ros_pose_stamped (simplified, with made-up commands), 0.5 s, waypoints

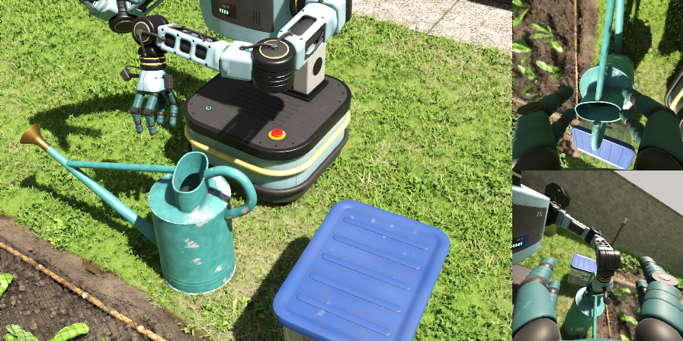R 338 -204 677, 5 100 -7, 90 -2 43, 112, tips 19 -66 131, 19 66 131, -19 66 131, -19 -66 131. L 463 -12 435, 31 18 -93, -94 -11 -34, 66, tips 19 41 131, 19 -41 131, -19 -41 131, -19 41 131. Camera 1301 871 1310, -62 -44 -65, -56 83 -3
right_pose: {position: {x: 0.3384, y: -0.2040, z: 0.6769}, orientation: {x: -0.406, y: -0.608, z: -0.585, w: 0.350}}
right_gripper: {position: 0.1117}
right_thumb: {thumb_x: 0.0186, thumb_y: -0.0659, thumb_z: 0.1311}
right_index: {index_x: 0.0186, index_y: 0.0657, index_z: 0.1312}
right_middle: {middle_x: -0.0186, middle_y: 0.0657, middle_z: 0.1312}
right_ring: {ring_x: -0.0186, ring_y: -0.0657, ring_z: 0.1312}
left_pose: {position: {x: 0.4627, y: -0.0122, z: 0.4351}, orientation: {x: -0.742, y: 0.645, z: -0.059, w: 0.175}}
left_gripper: {position: 0.0657}
left_thumb: {thumb_x: 0.0186, thumb_y: 0.0411, thumb_z: 0.1310}
left_index: {index_x: 0.0186, index_y: -0.0409, index_z: 0.1313}
left_middle: {middle_x: -0.0186, middle_y: -0.0409, middle_z: 0.1313}
left_ring: {ring_x: -0.0186, ring_y: 0.0409, ring_z: 0.1313}

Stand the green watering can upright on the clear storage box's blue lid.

right_pose: {position: {x: 0.3384, y: -0.2034, z: 0.6770}, orientation: {x: -0.406, y: -0.608, z: -0.585, w: 0.350}}
left_pose: {position: {x: 0.4718, y: -0.0202, z: 0.3944}, orientation: {x: -0.710, y: 0.670, z: 0.008, w: 0.218}}
left_gripper: {position: 0.0661}
left_thumb: {thumb_x: 0.0186, thumb_y: 0.0413, thumb_z: 0.1310}
left_index: {index_x: 0.0186, index_y: -0.0412, index_z: 0.1313}
left_middle: {middle_x: -0.0186, middle_y: -0.0412, middle_z: 0.1313}
left_ring: {ring_x: -0.0186, ring_y: 0.0412, ring_z: 0.1313}
